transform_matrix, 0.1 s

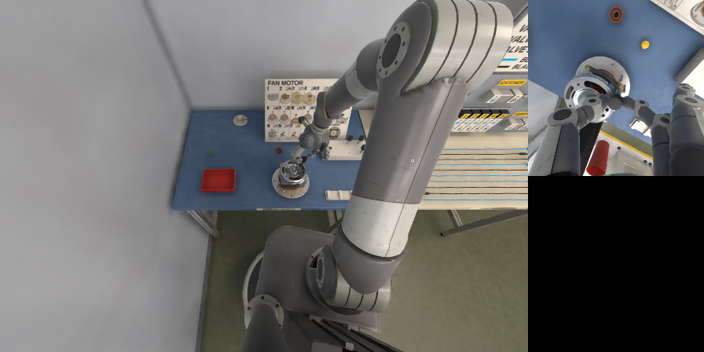R 508 104 138, -8 11 -99, 61 -78 -14, 21, tips 0 -24 176, 30 106 172, 0 20 177, -30 100 174. Base. Camera 3 171 873, 46 10 -88, 21 -98 0
matrix: 0.785 0.614 -0.085 0.508 0.620 -0.778 0.106 0.104 -0.001 -0.136 -0.991 0.138; gripper: 0.021; thumb: 0.000 -0.024 0.176; index: 0.030 0.106 0.172; middle: 0.000 0.020 0.177; ring: -0.030 0.100 0.174
base: 0.000 0.000 0.000

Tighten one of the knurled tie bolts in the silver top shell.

matrix: 0.984 0.178 -0.025 0.506 0.180 -0.974 0.138 0.103 0.000 -0.141 -0.990 0.138; gripper: 0.006; thumb: 0.000 -0.020 0.174; index: 0.030 0.112 0.168; middle: 0.000 0.016 0.176; ring: -0.030 0.099 0.174
